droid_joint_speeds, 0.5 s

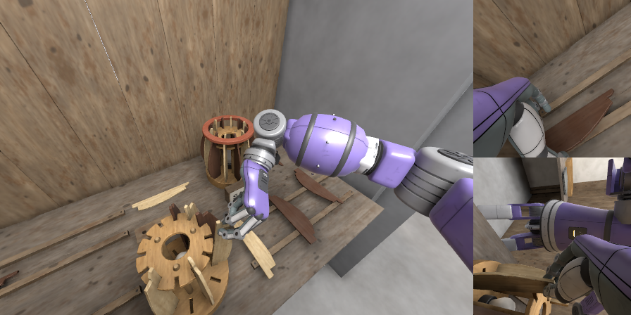R joints 93 31 -80 95 136 -92 -150, 335 10 219, -25 73 -64, -95 -30 3, 1, tips 15 39 125, 23 55 125, 6 56 126, -10 43 56. L joints -8 55 49 75 61 -70 -10, 263 681 78, -17 -10 -98, -85 -48 19, 45, tips 14 -5 122, 15 -88 122, 6 -43 74, -10 -40 66. Torso joints 478. Base. Camera 148 -4 557, 77 -4 -64, -5 -100 0

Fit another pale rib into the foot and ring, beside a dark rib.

[0.09, -0.20, -0.12, -0.11, -0.04, 0.03, 0.20, 1.00, 0.000, 0.000, 0.000, 0.000, 0.000, 0.000, 0.000, 0.000, 0.000, 0.000, 0.000, 0.000, 0.00, 0.00, 0.00, 0.00, 0.00, 0.00, 0.00, 0.53, 0.000, 0.000, 0.000, 0.000, 0.000, 0.000, 0.000, 0.000, 0.000, 0.000, 0.000, 0.000, 0.001, 0.000, 0.000, 0.000]
